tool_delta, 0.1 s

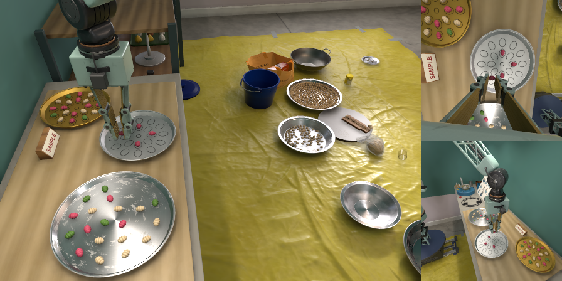R -250 575 667, 1 100 -2, 100 -1 -1, 19. Camera 658, 0 68 73, 100 0 0

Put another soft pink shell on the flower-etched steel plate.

R527494509501502488499
